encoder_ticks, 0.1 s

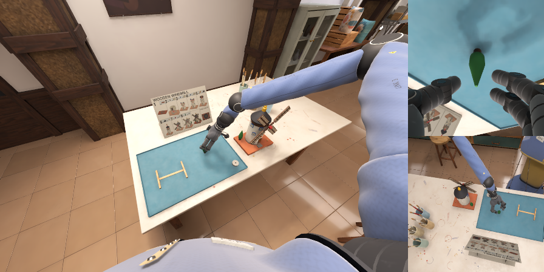R joints 102 36 -125 116 -36 -5 3, 692 -42 105, 13 40 -91, -95 31 0, 44, tips 0 -34 177, 15 32 178, -15 33 178. Torso joints 722. Base. Head -3 47. Camera 136 -9 777, 68 -3 -73, -5 -100 0
3204,2457,628,3371,1639,1987,2077,44,0,-34,177,15,32,178,-15,33,178,722,0,0,2048,2017,2583

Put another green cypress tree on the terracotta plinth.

3170,2453,625,3352,1653,1973,2061,44,0,-34,177,15,32,178,-15,33,179,722,0,0,2048,2019,2583
